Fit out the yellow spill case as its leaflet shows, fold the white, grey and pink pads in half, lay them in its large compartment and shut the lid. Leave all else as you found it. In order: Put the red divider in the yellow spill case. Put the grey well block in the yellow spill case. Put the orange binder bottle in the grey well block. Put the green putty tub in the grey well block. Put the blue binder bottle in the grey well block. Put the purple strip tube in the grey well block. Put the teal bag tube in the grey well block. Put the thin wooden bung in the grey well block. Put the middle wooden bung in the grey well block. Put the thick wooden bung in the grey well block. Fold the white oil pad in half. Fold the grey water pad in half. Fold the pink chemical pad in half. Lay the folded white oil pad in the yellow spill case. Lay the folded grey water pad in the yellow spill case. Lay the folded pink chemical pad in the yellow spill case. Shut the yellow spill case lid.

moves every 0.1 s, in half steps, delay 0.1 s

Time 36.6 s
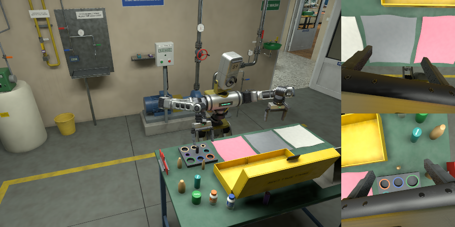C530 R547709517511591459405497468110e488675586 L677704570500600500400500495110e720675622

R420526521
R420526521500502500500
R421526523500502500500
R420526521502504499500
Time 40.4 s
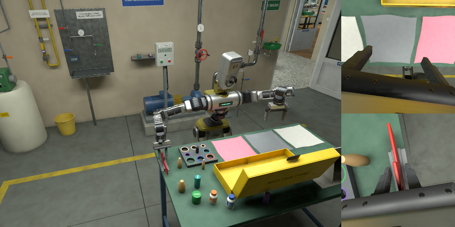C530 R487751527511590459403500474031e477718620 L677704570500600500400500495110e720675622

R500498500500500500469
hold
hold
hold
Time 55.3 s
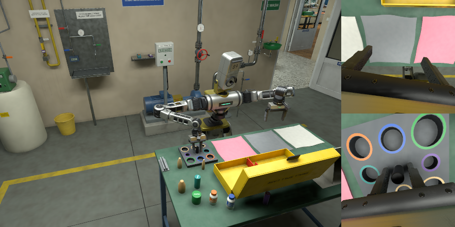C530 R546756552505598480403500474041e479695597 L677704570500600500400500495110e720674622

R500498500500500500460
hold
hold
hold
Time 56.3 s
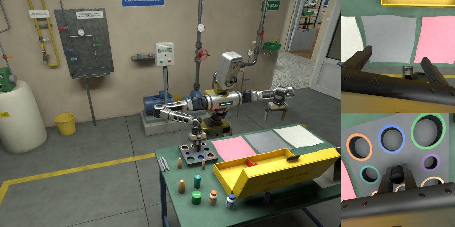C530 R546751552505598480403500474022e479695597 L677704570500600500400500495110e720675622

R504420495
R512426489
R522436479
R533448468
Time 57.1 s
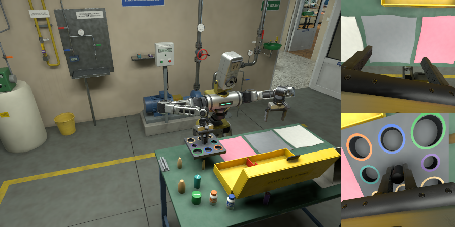C530 R557729541505598480403500474022e487681584 L677704570500600500400500495110e720674622

R553498443
R553498443
R553498443
R552498444
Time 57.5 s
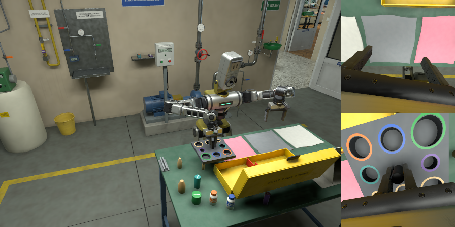C530 R568729529505598480403500474022e499675573 L677704570500600500400500495110e720674622

R552496444
R552496442
R552496442e563488465
R553498443e565490469
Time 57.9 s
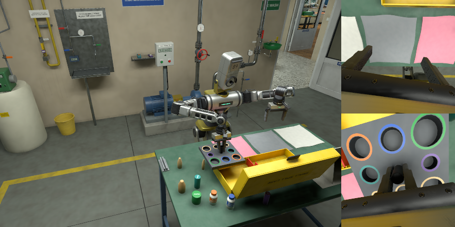C530 R580729517505598480403500474022e512673563 L677704570500600500400500495110e720674622

R552498444
R552498444
R552496442
R552500444
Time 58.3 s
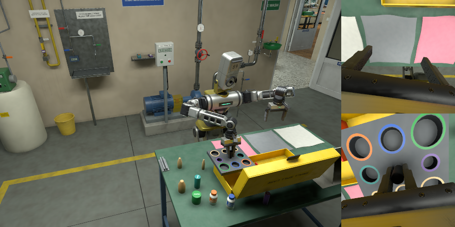C530 R591729505505598480403500474022e526672557 L677704570500600500400500495110e720674622

R546510447
R540520453
R529526466
R518524479
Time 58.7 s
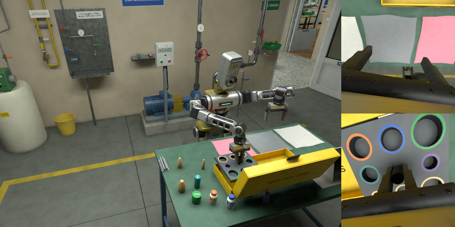C530 R601732495505598480403500474022e542676553 L678704570500600500400500495110e720674622

R506514490
hold
hold
hold
R500496500
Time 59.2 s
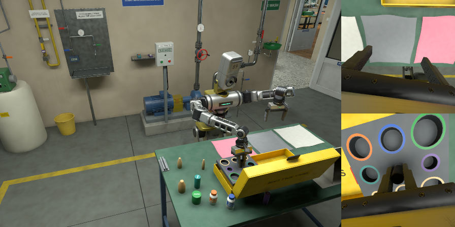C530 R603735493505598480403500474022e545678552 L677704570500600500400500495110e720674622

hold
R500500500
R500504500500498500500
R498508501
R497508499
R497508499
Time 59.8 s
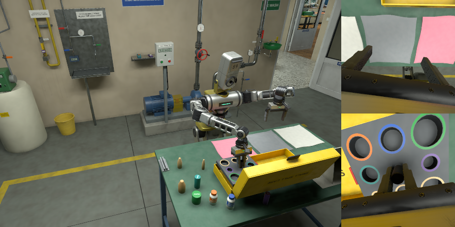C530 R603736493505598480404500473022e545679551 L678704570500600500400500495110e720675622

R500508500
R500508500
R500510500
R498510501
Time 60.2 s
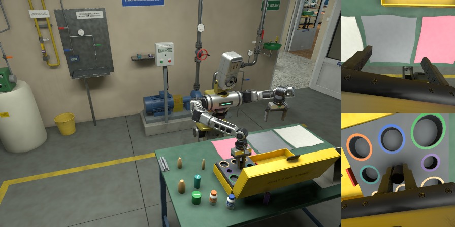C530 R602738493505598480404500473022e545680551 L678704570500600500400500495110e720675622

R499510503
R501508502
R500508500
R500508500
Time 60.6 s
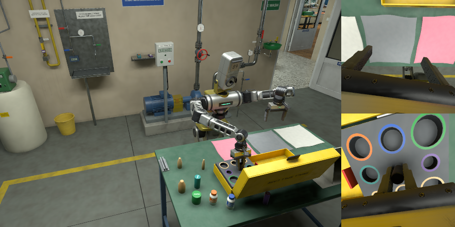C530 R602741493505598480404500473022e545681551 L677704570500600500400500495110e720675622

R500510500
R500510500
R500508500
R501508502
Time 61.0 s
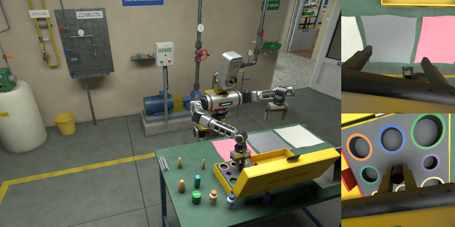C530 R602744493505598480404500473022e545682551 L677704570500600500400500495110e720675622

R501510502
R500510500
R500508500
R500508500
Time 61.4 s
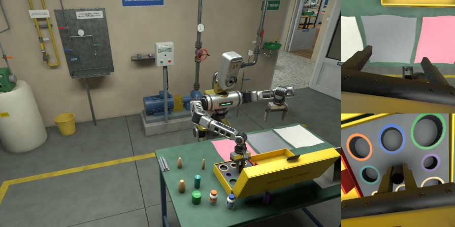C530 R602746493505598480404500473022e545683551 L678704570500600500400500495110e720675622

R498508501
R498510501
R500510500
R501510502
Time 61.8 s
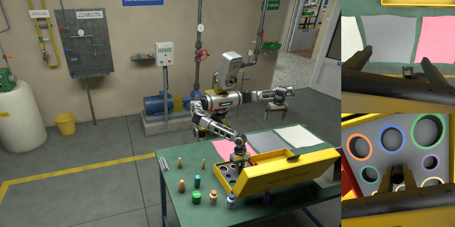C530 R602749493505598480404500473022e545685550 L677704570500600500400500495110e720674622

R501508502
R500508500
R500508500
R500508500
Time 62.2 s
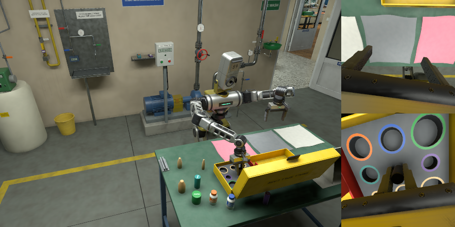C530 R602751493505598480404500473022e545686550 L677704570500600500400500495110e720674622

R500508500
R500508500
R501510502
R501510502
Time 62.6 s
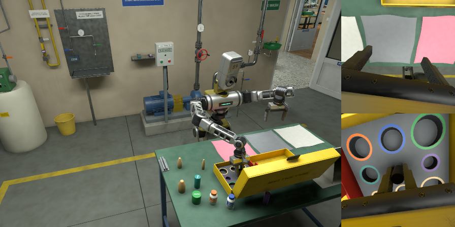C530 R602754493505598480404500473022e545687550 L677704570500600500400500495110e720674622

R499514503
R500498500
hold
hold
